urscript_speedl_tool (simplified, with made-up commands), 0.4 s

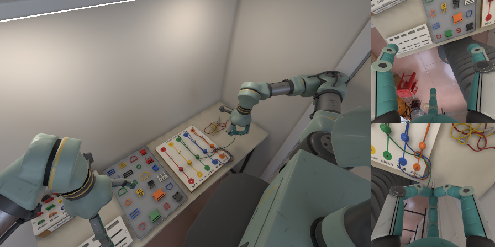R 236 627 527, -3 100 1, 85 3 52, 1, tips 0 -11 132, 9 5 133, -4 2 133. L -206 467 136, 0 100 0, 62 0 78, 142, tips 0 82 147, 71 -41 147, -71 -41 147. Base. Camera 1537, 0 73 69, 100 1 0

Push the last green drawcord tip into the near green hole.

right: speedl(in_tool([-0.036, -0.224, 0.027, 0.04, 0.04, -0.95]), a=5)
right: rq_move(255)
right: set_thumb([0.000, 0.000, 0.000])
right: set_index([0.000, 0.000, 0.000])
right: set_middle([0.000, 0.000, 0.000])
left: speedl(in_tool([0.000, 0.000, 0.000, 0.00, 0.00, 0.00]), a=5)
left: rq_move(0)
left: set_thumb([0.000, 0.000, 0.000])
left: set_index([0.000, 0.000, 0.000])
left: set_middle([0.000, 0.000, 0.000])
set_base([0.000, 0.000, 0.000])
